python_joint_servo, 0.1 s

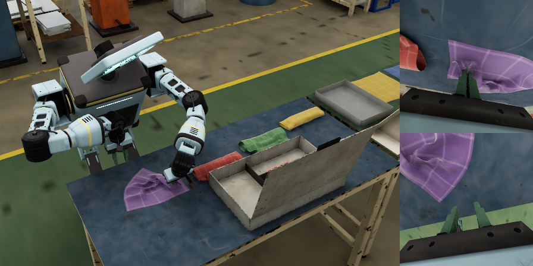R joints 130 27 -94 128 96 -85 102, 357 -68 85, 0 0 -100, -3 -100 0, 36. L joints 125 9 -109 56 122 -98 44, 541 89 37, -48 2 -88, -1 -100 -1, 3. Torso joints 341. Base. Camera 1707 -473 1272, -68 41 -61, 52 86 -1
right.servo_j([2.269, 0.468, -1.644, 2.227, 1.674, -1.481, 1.784])
right.gripper.move(0.036)
left.servo_j([2.180, 0.162, -1.897, 0.984, 2.138, -1.714, 0.766])
left.gripper.move(0.003)
torso.move(0.341)
base.move(0.000, 0.000, 0.000)

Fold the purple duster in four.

right.servo_j([2.268, 0.441, -1.655, 2.201, 1.668, -1.471, 1.877])
left.servo_j([2.181, 0.162, -1.897, 0.985, 2.138, -1.715, 0.767])
left.gripper.move(0.000)
